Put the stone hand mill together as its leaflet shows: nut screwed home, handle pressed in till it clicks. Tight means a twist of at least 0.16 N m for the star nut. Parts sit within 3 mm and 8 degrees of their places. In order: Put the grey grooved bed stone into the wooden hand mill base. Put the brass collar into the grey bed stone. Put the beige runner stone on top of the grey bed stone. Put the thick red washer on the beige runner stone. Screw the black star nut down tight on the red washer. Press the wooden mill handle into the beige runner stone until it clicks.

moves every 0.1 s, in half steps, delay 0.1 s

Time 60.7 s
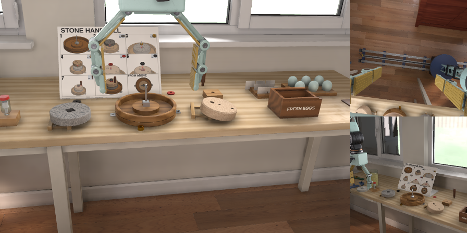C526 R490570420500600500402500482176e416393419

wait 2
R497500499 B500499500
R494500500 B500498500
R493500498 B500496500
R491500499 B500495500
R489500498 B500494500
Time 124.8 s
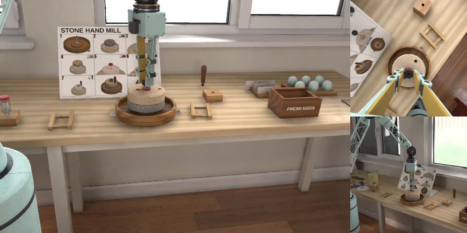C526 R479612555500600500561500421033e429443491

R500504500
R500504500
hold
hold
R500506500500534500500
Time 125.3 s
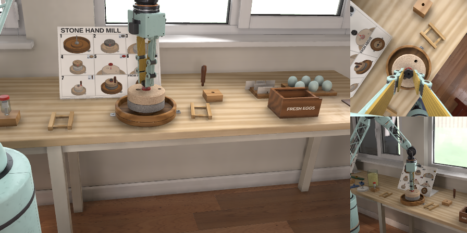C526 R479613555500600500561500421033e429443491

R500506500500568500500
R500506500500582500500
R500506500500582500500
R502506499500582500500
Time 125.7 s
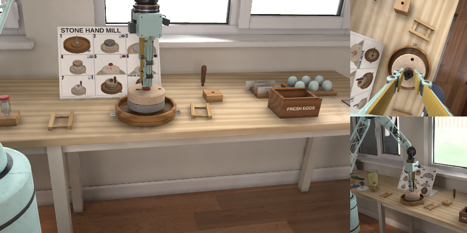C526 R478613556500600500518500402033e429443491

R502506499500582500500
R500506500500584500500
R500506500500584500500
R500506500500582500500
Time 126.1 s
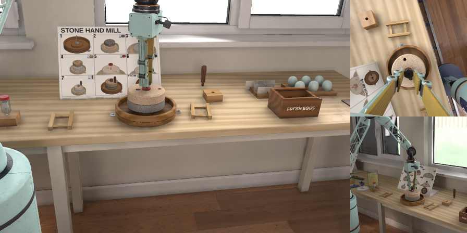C526 R478613556500600500458500409033e429443491

R502506499500582500500
R502506499500582500500
R502506499500582500500
R500506500500584500500
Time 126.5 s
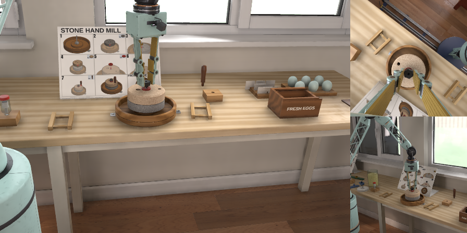C526 R479613556500600500414500449033e429443491

R500506500500584500500
R499506498500582500500
R499506498500582500500
R499506498500584500500
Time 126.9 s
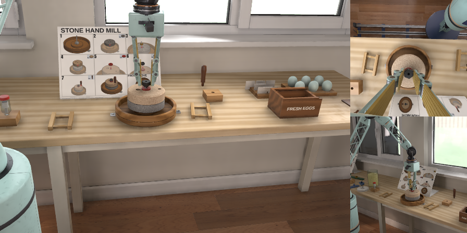C526 R479613556500600500400500507033e429443491

R499506498500584500500
R499506498500582500500
R499506498500582500500
R500506500500582500500
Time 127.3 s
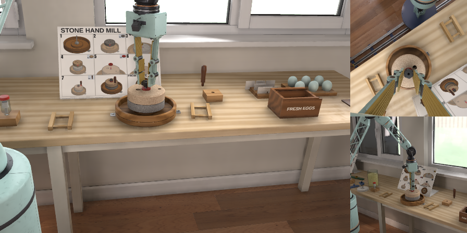C526 R479613556500600500423500564033e429443491

R499506498501582502500
R500506500501584502500
R500506500500584500500
R500506500500582500500
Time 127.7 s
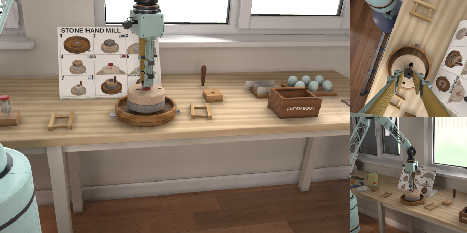C526 R479613556500600500474500596033e429443491

R500506500500582500500
R500506500500582500500
R500506500500584500500
R500506500503584501500
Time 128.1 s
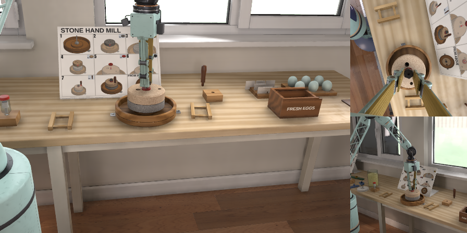C526 R479613555501600500533500594033e429443491

R500506500500582500500
R500506500500582500500
R500506500500584500500
R500506500502582499500
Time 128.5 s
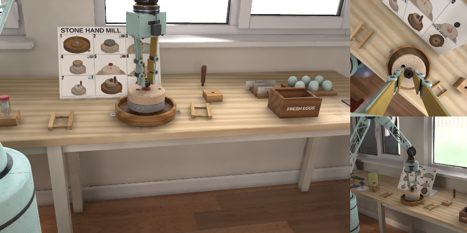C526 R479613555500600500582500558033e429443491

R500506500500582500500
R500506500500582500500
R500506500500584500500
R500506500502584499500
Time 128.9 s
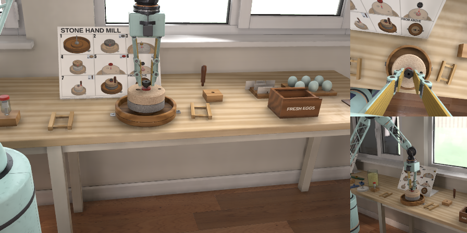C526 R479613555500600500600500501033e429443491

R500506500500572500515
R500506500500542500510
hold
hold
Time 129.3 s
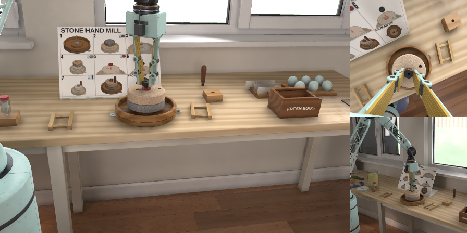C526 R479614555500600500592500460042e429443491

R500500500500490500500
R500498500500460500500
R500500500500430500500
R500500500500418500500
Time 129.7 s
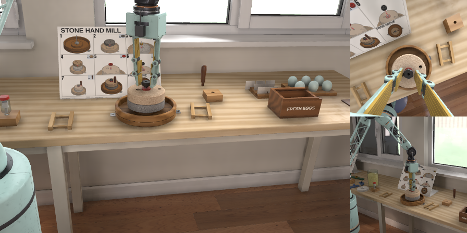C526 R479614555500600500598500479043e429443491

R500500500500418500500
R500500500500418500500
R500500500500418500500
R500500500500418500500
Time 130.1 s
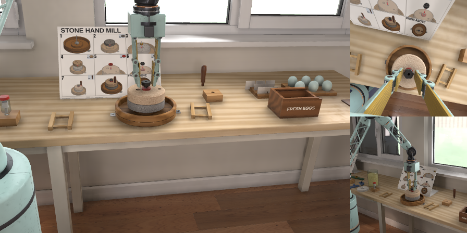C526 R479614555500600500592500539043e429443491

R500500500500418500500
R500500500500418500500
R500500500500418500500
R500500500500420500500
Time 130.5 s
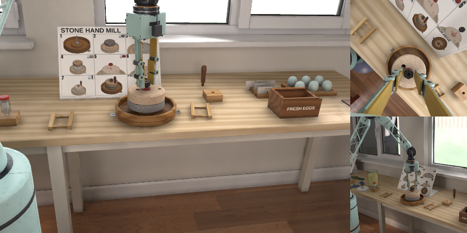C526 R479614555500600500552500585043e429443491

R500500500500420500500
R500500500500418500500
R500500500500418500500
R500500500500418500500
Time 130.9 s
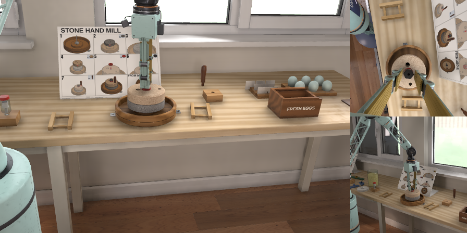C526 R479614556500600500494500600043e429443491

R500500500500418500500
R500500500500418500500
R500500500500418500500
R500500500500418500500
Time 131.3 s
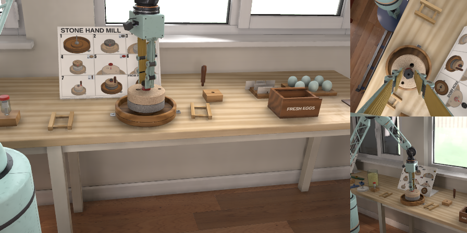C526 R479614556500600500437500578043e429443491

R500500500500420500500
R500500500500420500500
R500500500500418500500
R500500500500418500500
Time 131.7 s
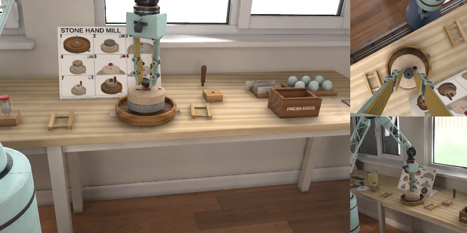C526 R479614556500600500404499528043e430443491

R500500500499418498500
R502500499499418498500
R500500500500418500500
R500500500500420500500
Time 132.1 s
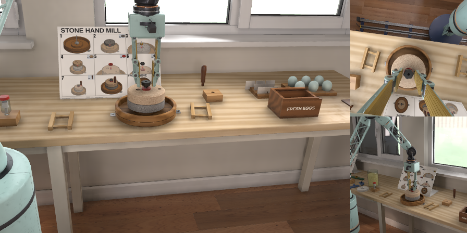C526 R479614555500600500406500467043e429443491

R500500500500420500500
R500500500500418500500
R500502500500418500500
R500500500500418500500
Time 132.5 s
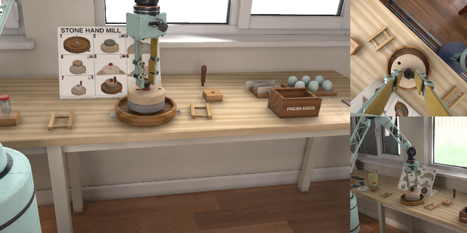C526 R479614555500600500442500419043e429443491

R500500500500418500500
R500500500500420500500
R500500500500420500500
R500500500500418500500
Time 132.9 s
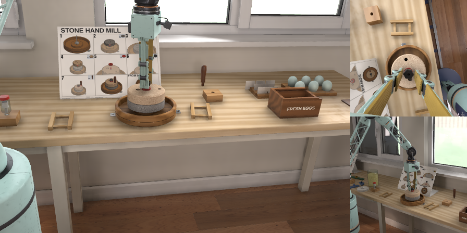C526 R479614555500600500499500400043e429443491

R500500500500418500500
R500500500500418500500
R500500500500434500500
R500500500500466500500
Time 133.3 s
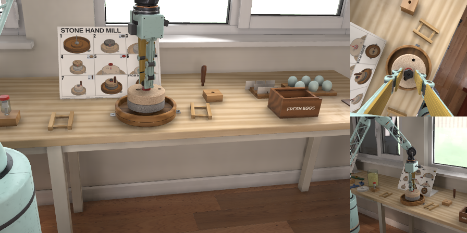C526 R479614555500600500556500417043e429443491

hold
hold
R500500500500502500483
hold
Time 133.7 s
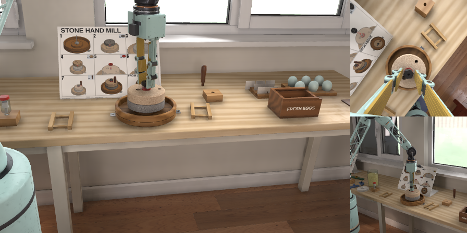C526 R479614555500600500563500422043e429443491

hold
hold
hold
hold
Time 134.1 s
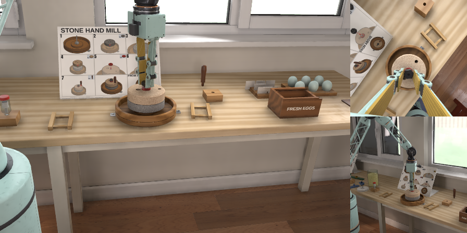C526 R479614556500600500562500422033e429443491

R500500500500500500492
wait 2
R500500500500534500500
R500500500500568500500
R500500500500582500500
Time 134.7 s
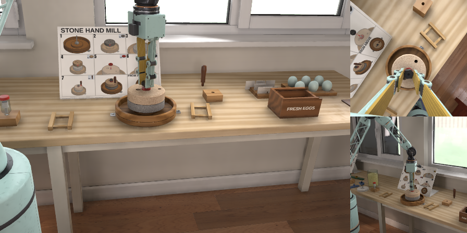C526 R479614556500600500548500412032e429443491

R500500500500582500500
R500500500500580500500
R500500500500582500500
R500500500500582500500
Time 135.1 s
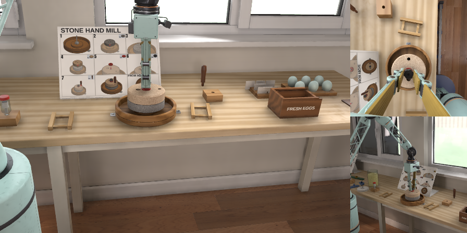C526 R479614556500600500490500401032e429443491

R500500500500582500500
R500500500500582500500
R500500500500582500500
R500500500500582500500
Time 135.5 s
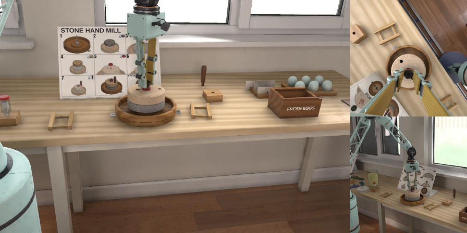C526 R479614556500600500434500425032e430443491

R500500500500582500500
R500500500500582500500
R500500500500582500500
R500500500500582500500
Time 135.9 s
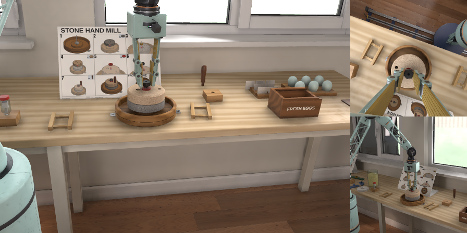C526 R479614556500600500403500477032e430443491

R500500500500582500500
R500500500500582500500
R500500500500582500500
R500500500500580500500
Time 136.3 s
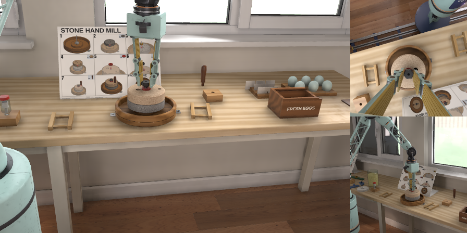C526 R479614556500600500407500537032e430443491

R500500500500580500500
R500500500500582500500
R500500500500582500500
R500500500500582500500
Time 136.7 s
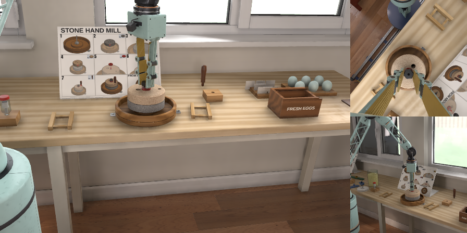C526 R479614556500600500445500584032e430443491

R500500500500582500500
R500500500500582500500
R500500500500582500500
R500500500500582500500
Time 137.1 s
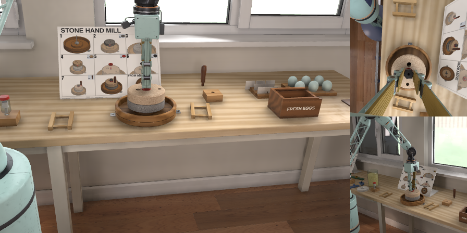C526 R479614556500600500503500600032e429443491

R500500500500582500500
R500500500500582500500
R500500500500582500500
R500500500500582500500
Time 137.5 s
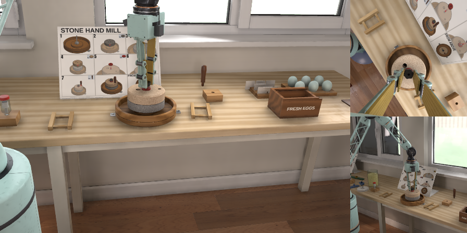C526 R479614555500600500560500580032e429443491

R500500500500582500500
R500500500500582500500
R500500500500582500500
R500500500500582500500
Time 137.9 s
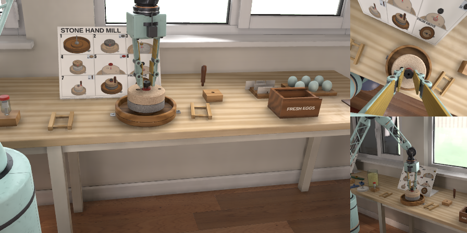C526 R479614555500600500595500530032e429443491

R500500500500582500500
R500500500500582500500
R500500500500570500514
R500500500500540500510
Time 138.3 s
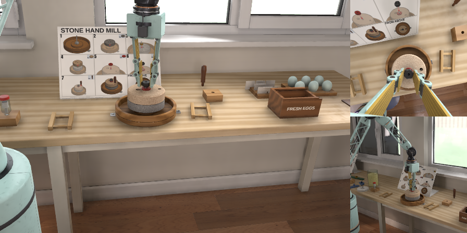C526 R479614555500600500595500470032e429443491

hold
hold
R500500500500490500500
R500500500500460500500
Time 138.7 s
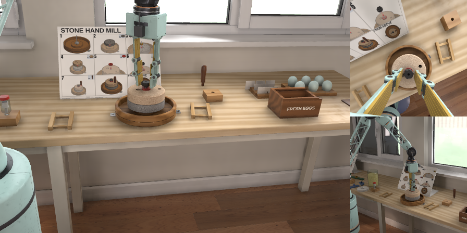C526 R479614555500600500592500461043e430443491

R500500500500430500500
R500500500500418500500
R500500500500418500500
R500500500500418500500
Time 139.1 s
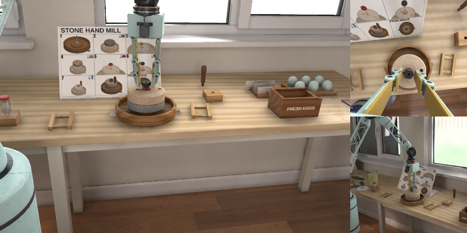C526 R479614555500600500600500509043e429443491

R500500500500418500500
R500500500500418500500
R500500500500418500500
R500500500500418500500
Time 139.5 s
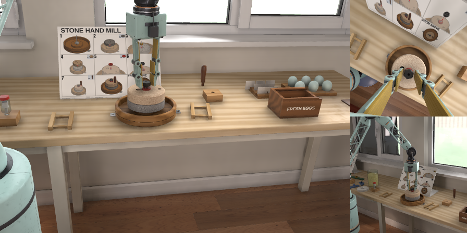C526 R479614556500600500576500565043e429443491

R500500500500418500500
R500500500500418500500
R500500500500418500500
R500500500500418500500
